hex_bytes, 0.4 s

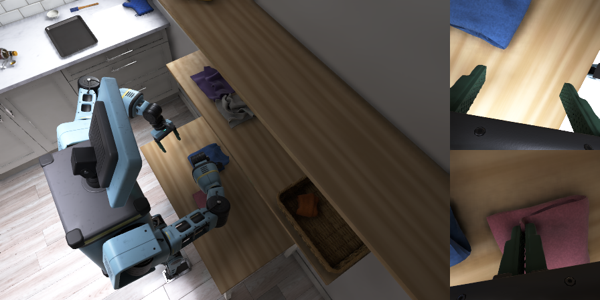R -92 1402 584, 20 94 -27, 51 -33 -80, 4. L -294 1283 779, 29 92 -27, -68 0 -73, 90. Base. Camera 2236, -1 87 50, 100 1 0

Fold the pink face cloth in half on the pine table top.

81978E7A47DE7ED7F9F878008008008008008002DF800800800
